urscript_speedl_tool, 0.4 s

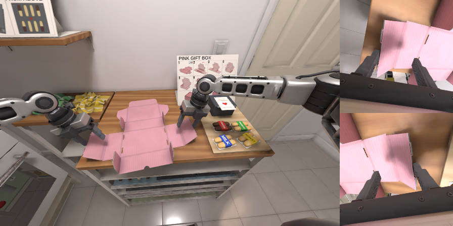R 80 395 357, -25 97 -5, 95 25 19, 70. L -317 394 275, 25 97 6, 95 -26 20, 70. Base. Head -10 42. Camera 462, 0 67 74, 100 0 0

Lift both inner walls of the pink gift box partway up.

speedl(in_tool([0.001, 0.064, 0.102, -0.43, 0.01, 0.00]), a=5) # right
rq_move(94) # right
speedl(in_tool([-0.001, -0.064, 0.104, 0.44, -0.01, -0.01]), a=5) # left
rq_move(94) # left
set_base([0.000, 0.000, 0.000])
set_head([0.00, 0.00])
